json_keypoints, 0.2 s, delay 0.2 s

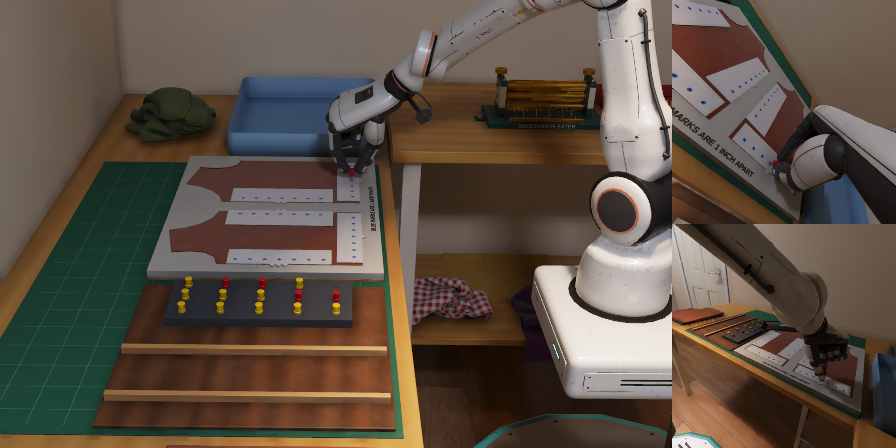R 505 -397 55, 3 -31 -95, 100 0 3, 0, tips 21 53 177, 23 80 178, 10 64 89, -14 61 80, -31 59 73. Base. Camera 547 1293 785, -1 -89 -46, -100 0 1
{"arm": {"points": [501.5, -359.9, 168.8, 494.8, -397.0, 54.4, 514.8, -396.9, 55.0], "thumb": [21.5, 53.3, 176.6], "index": [22.7, 80.3, 178.2], "middle": [9.6, 64.3, 88.8], "ring": [-14.1, 60.5, 80.0], "little": [-31.0, 59.3, 72.6]}, "base": [0.0, 0.0, 0.000]}

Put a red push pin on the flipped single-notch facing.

{"arm": {"points": [501.9, -359.7, 163.3, 495.2, -396.8, 49.0, 515.2, -396.8, 49.5], "thumb": [23.5, 72.7, 169.8], "index": [25.8, 61.4, 171.1], "middle": [9.5, 64.2, 88.5], "ring": [-14.5, 60.6, 80.0], "little": [-30.2, 58.9, 72.9]}, "base": [0.2, 0.2, 0.000]}
